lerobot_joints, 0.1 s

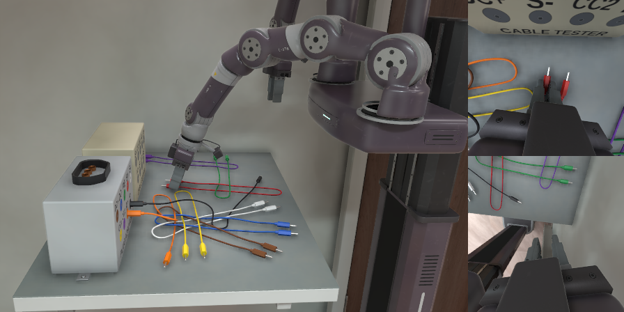R joints 53 -1 29 138 10 15 -81, 191 -349 235, 4 2 -100, 30 -95 -1, 25. L joints -41 78 11 54 -24 23 52, 508 -158 16, 31 -6 -95, -17 -98 0, 12. Torso joints 863. Base. Camera 465 989 524, -10 -93 -34, -99 10 4
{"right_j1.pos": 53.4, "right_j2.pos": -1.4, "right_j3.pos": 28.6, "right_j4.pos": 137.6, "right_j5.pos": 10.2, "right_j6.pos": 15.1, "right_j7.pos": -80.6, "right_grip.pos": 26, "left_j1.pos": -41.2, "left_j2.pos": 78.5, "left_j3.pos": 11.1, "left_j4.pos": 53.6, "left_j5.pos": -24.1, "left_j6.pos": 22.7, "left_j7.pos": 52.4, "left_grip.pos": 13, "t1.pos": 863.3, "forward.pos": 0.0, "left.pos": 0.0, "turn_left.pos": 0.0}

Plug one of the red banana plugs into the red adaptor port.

{"right_j1.pos": 53.5, "right_j2.pos": -1.4, "right_j3.pos": 28.5, "right_j4.pos": 137.7, "right_j5.pos": 10.2, "right_j6.pos": 15.1, "right_j7.pos": -80.6, "right_grip.pos": 26, "left_j1.pos": -41.2, "left_j2.pos": 76.6, "left_j3.pos": 11.6, "left_j4.pos": 55.0, "left_j5.pos": -24.2, "left_j6.pos": 22.7, "left_j7.pos": 52.5, "left_grip.pos": 0, "t1.pos": 863.2, "forward.pos": 0.2, "left.pos": 0.0, "turn_left.pos": 0.0}
